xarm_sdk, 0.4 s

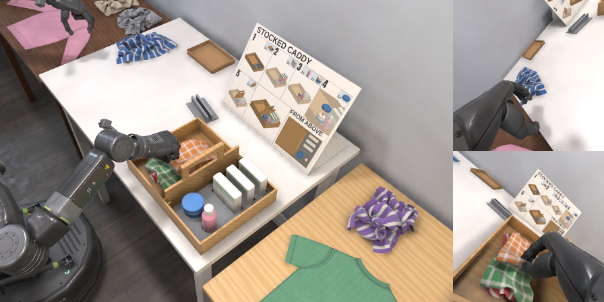R 483 -463 938, 23 0 -97, 97 0 23, 0, tips 14 37 125, 24 51 126, 7 52 126, -10 43 56, -22 41 51. L 542 197 1002, 0 0 -100, -94 34 0, 48, tips 15 -15 124, 24 -79 125, 6 -78 125, -10 -40 66, -22 -39 59. Base. Camera 148 -1125 1805, 42 50 -76, 78 -63 1
right.set_servo_cartesian([483.2, -462.7, 938.0, 166.9, 0.1, 90.2])
right.set_gripper_position(0)
right.move_thumb(13.8, 37.1, 125.1)
right.move_index(24.2, 50.6, 125.7)
right.move_middle(7.0, 51.6, 125.6)
right.move_ring(-9.8, 43.0, 55.8)
right.move_little(-21.7, 41.5, 51.0)
left.set_servo_cartesian([541.9, 196.7, 1002.0, 179.9, 0.1, -110.1])
left.set_gripper_position(426)
left.move_thumb(15.0, -15.3, 124.2)
left.move_index(23.5, -78.5, 125.4)
left.move_middle(6.0, -78.2, 125.1)
left.move_ring(-9.5, -39.9, 65.9)
left.move_little(-21.7, -39.3, 59.5)
base.move(0.0, 0.0, 0.0)

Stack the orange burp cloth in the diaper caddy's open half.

right.set_servo_cartesian([461.6, -462.8, 919.3, 161.5, 0.0, 90.2])
right.move_thumb(20.1, 78.6, 103.2)
right.move_index(18.0, 31.2, 116.2)
right.move_middle(3.8, 32.6, 113.6)
right.move_ring(-9.9, 43.2, 55.7)
right.move_little(-21.4, 41.5, 50.9)
left.set_servo_cartesian([541.9, 196.7, 1002.0, 180.0, 0.0, -110.1])
left.set_gripper_position(423)
left.move_thumb(15.2, -15.6, 124.2)
left.move_index(23.5, -78.1, 125.3)
left.move_middle(6.0, -78.3, 125.0)
left.move_ring(-9.6, -40.0, 65.4)
left.move_little(-21.6, -39.3, 59.6)
